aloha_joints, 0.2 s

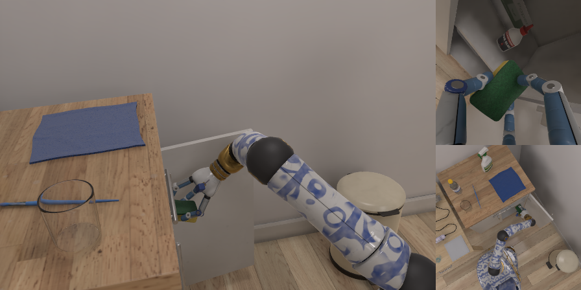R joints 41 55 -46 85 96 75 -57, 439 -507 581, 77 -1 -64, 29 -88 37, 49, tips 0 -38 147, 23 13 146, -28 19 147. Torso joints 157. Camera 476 438 1326, -14 -85 -50, -98 20 -5
[0.723, 0.966, -0.799, 1.476, 1.667, 1.314, -1.001, 0.35, 0.000, -0.038, 0.147, 0.023, 0.013, 0.146, -0.028, 0.019, 0.147, 0.157]

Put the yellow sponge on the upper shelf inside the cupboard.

[0.690, 1.058, -0.787, 1.353, 1.716, 1.220, -0.888, 0.24, 0.000, -0.035, 0.147, 0.023, 0.013, 0.146, -0.024, 0.014, 0.146, 0.157]
